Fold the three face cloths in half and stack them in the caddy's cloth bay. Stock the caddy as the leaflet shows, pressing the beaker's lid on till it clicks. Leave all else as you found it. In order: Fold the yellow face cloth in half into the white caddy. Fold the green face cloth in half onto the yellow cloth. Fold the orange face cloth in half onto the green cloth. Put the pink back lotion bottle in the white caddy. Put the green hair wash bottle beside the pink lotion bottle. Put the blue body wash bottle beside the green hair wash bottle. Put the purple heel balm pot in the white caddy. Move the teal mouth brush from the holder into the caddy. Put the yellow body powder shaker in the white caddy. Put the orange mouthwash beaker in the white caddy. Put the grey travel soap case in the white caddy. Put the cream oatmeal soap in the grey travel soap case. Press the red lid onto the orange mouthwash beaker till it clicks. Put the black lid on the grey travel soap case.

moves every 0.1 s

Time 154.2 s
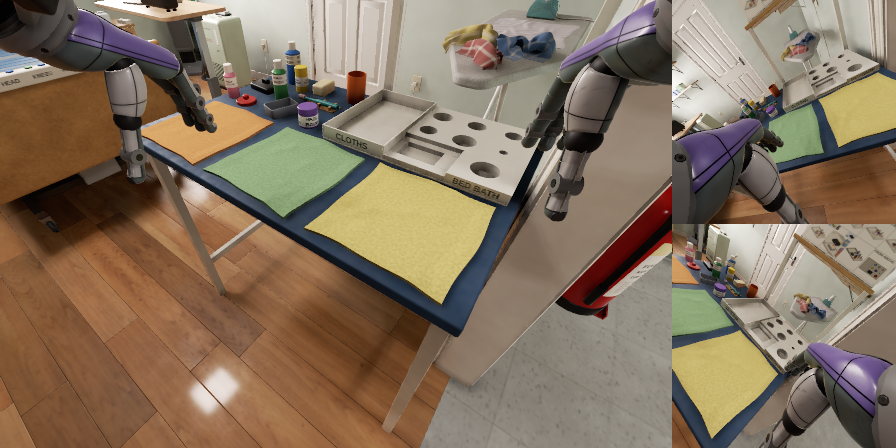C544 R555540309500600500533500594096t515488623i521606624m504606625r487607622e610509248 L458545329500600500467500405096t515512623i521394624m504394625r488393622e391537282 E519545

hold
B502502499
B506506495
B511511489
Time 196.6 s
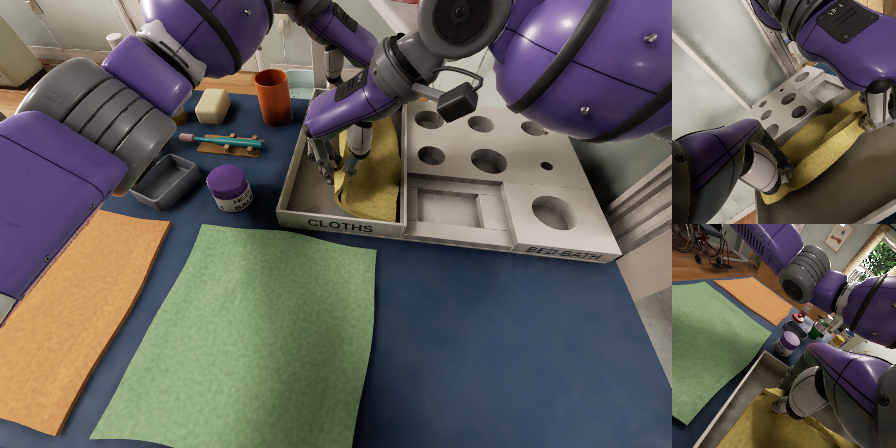C556 R501574321500600500401500512002t517536626i522553627m508551627r488548622e588536284 L506574360500600500401500512000t515453621i521448625m503444624r488451622e447545306 E508556

R500500500 L500500500
hold
hold
R498502500 L498502500
R496504500 L496504500
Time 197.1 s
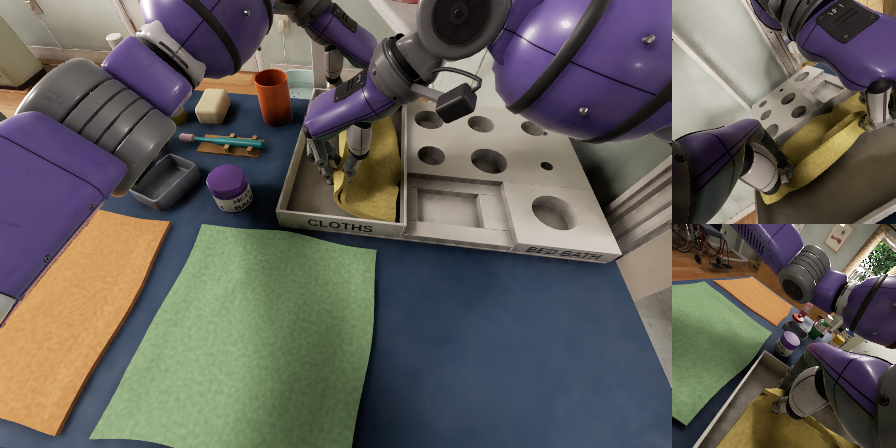C556 R501574321500600500401500512002t517536626i522553627m508551627r488548622e588536284 L506574360500600500401500512000t515453621i521448625m503444624r488451622e446545306 E508556

R494505501 L494505501
R494505501 L494505501
R495505501 L495506501
R495505500 L496506501
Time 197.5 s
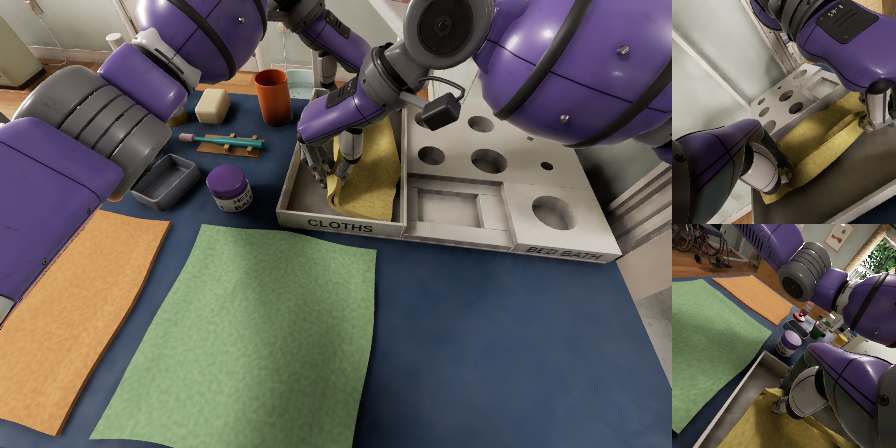C556 R499576322500600500401500512002t517536626i522553627m508551627r488548622e586537285 L503576360500600500401500512000t515453621i521448625m503444624r488451622e445547306 E508556

R495505500 L495505501
R495505501 L495504500
L497503500
R499501500
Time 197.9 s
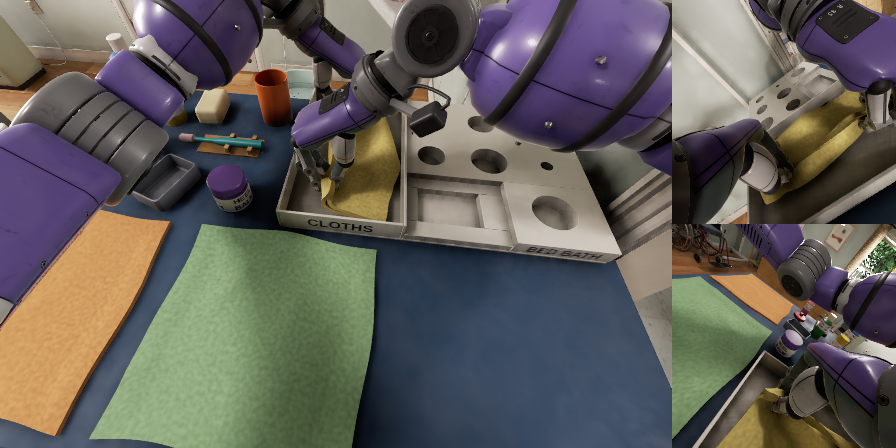C556 R497578322500600500401500512002t517536626i522553627m508552627r488548622e585538286 L502578361500600500401500512000t515453621i521448625m503444624r488451622e444548305 E508556

hold
hold
Rt503539480i497478489m497486492 Lt504476487
Rt502528487i498486494m496493495r499505500 Lt502486493i498511494m501503498r499495500
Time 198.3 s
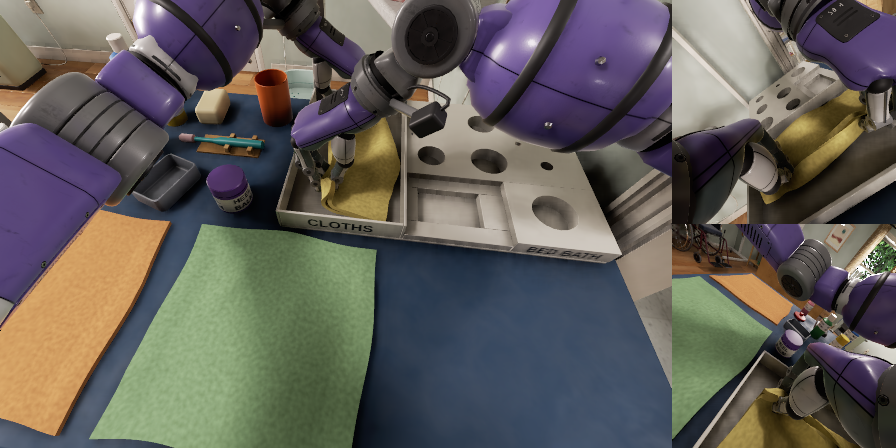C556 R497578322500600500401500512002t516536625i522554627m505552627r488548622e585538286 L502578361500600500401500512000t515453621i521448626m503444624r488451622e444548305 E508556

Rt500505496i499504498m498508499r499513500 Lt500507500i500494499m501493500r500489500
Rt499488499i499515499m501514499r500521500 Lt500523503i500487500m501486501r500480500
Rt499485500i500516499m501519500r500516500 Lt499527504i500484500m501485501
Rt499483500i500515499m500515499r501509499 Li500485501r500489500
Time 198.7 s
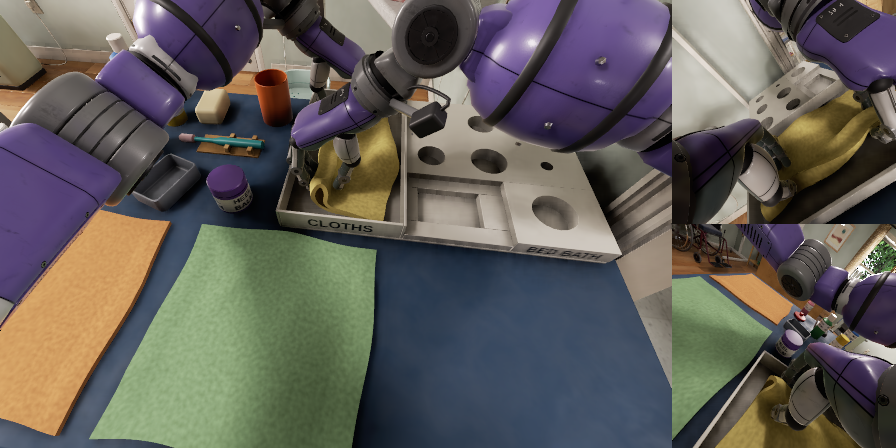C556 R497578322500600500401500512028t515525624i521569625m504568626r487568622e585538286 L502578361500600500401500512028t515475624i521433625m504430625r487432622e444548305 E508556

Rt500493500i500506499m500507499r500505500 Lt500507501i500493500m500497500
Rt500499500i500501500m500501500r500503500
hold
Ri500498500
Rt500501500i500499500
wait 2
L499500500
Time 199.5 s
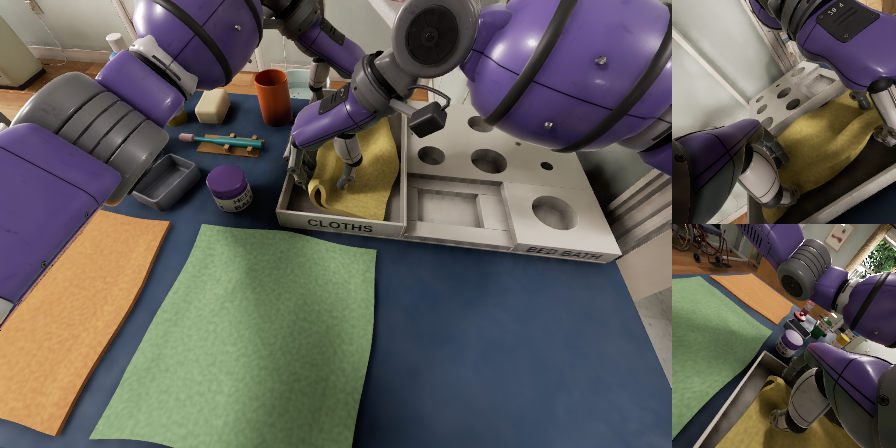C556 R497578322500600500401500512034t515522624i521571625m504571626r487571622e585538286 L502578361500600500401500512034t515478625i521429625m504429625r487429622e444548305 E508556

R499500500 L498500500
R498500500500501500500 L498499500499501500500
R497500500 L498499501
L498499501
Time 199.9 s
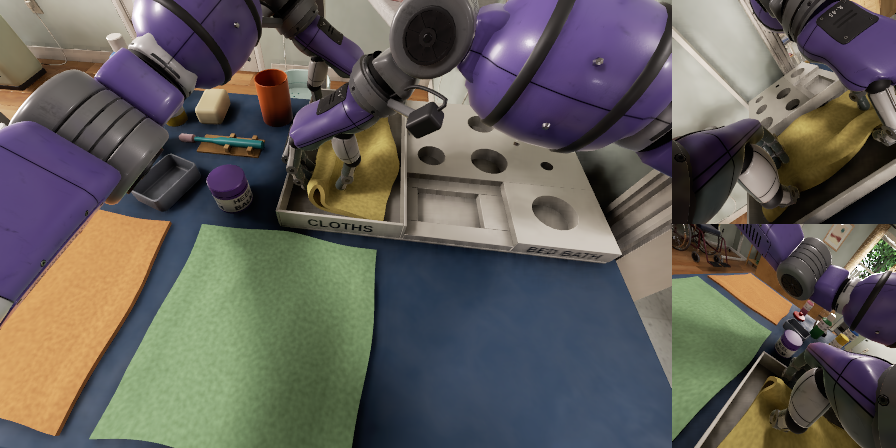C556 R496578322500600500401500513034t515522624i521571625m504571626r487571622e584538286 L501578361500600499401500513034t515478625i521429625m504429625r487429622e444547306 E508556

R498499500 L497499500
R497498500 L496498500
R496497501e498495502 L496498501
R495497501 L496497501
